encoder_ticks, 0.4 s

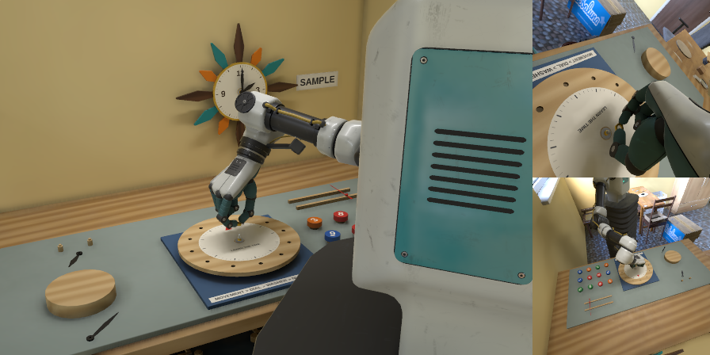R joints 22 47 69 80 -92 -81, 426 -472 75, 0 1 -100, 37 93 0, 2, tips 17 34 107, 19 56 108, 7 45 63, -10 43 56, -22 42 51. Torso joints 451. Base. Camera -18 464 590, 35 -86 -37, -93 -37 0
2297,2581,2833,2955,1005,1131,2,17,34,107,19,56,108,7,45,63,-10,43,56,-22,42,51,451,0,0,2048

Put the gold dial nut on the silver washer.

2297,2566,2817,2934,1013,1115,0,18,38,104,20,51,105,7,45,63,-11,43,56,-21,42,52,451,0,0,2048
